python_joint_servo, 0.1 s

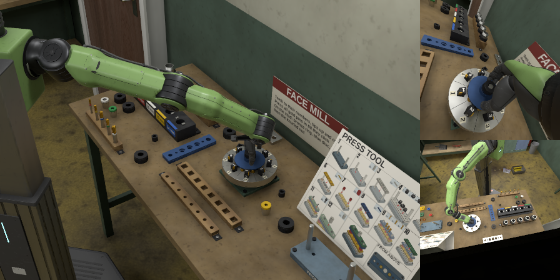R joints -53 82 38 61 72, 218 -704 913, 3 1 -100, 98 22 3, 56, tips 16 15 124, 25 85 126, 7 87 126, -10 40 66. Torso joints 753. Base. Camera -1149 -846 2063, 77 16 -62, 19 -98 -1
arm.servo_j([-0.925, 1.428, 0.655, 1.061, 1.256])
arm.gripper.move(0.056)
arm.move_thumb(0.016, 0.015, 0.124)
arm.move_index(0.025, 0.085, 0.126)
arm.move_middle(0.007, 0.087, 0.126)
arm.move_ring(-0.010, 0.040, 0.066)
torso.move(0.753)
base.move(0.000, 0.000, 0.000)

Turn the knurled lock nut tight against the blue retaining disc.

arm.servo_j([-0.911, 1.421, 0.636, 0.991, 1.272])
arm.gripper.move(0.047)
arm.move_thumb(0.016, 0.014, 0.124)
arm.move_index(0.024, 0.078, 0.125)
arm.move_middle(0.006, 0.074, 0.124)
arm.move_ring(-0.010, 0.041, 0.065)
